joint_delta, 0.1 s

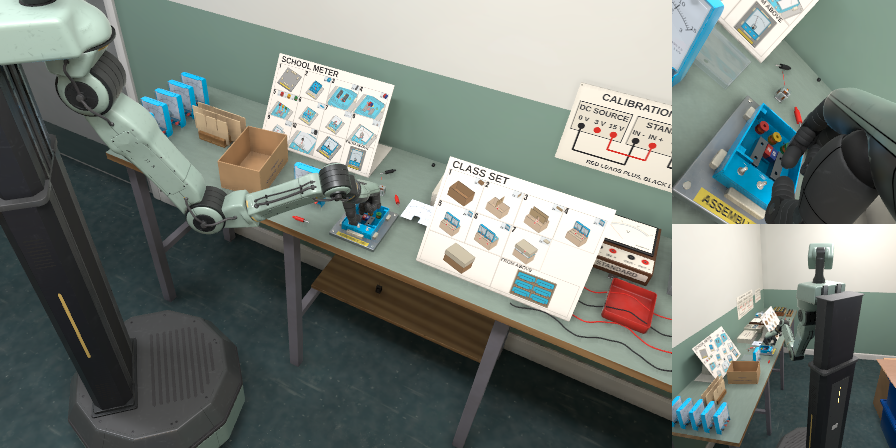R joints 18 25 92 32 -89 -58, 686 -71 868, 14 -6 -99, 70 71 6, 3, tips 22 41 129, 24 72 131, 8 52 90, -13 48 79. Torso joints 614. Base. Camera 282 -1187 1947, 21 70 -68, 96 -26 2

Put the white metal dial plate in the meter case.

R500500499500499500501t501498503i500503503m500500500 B500500500
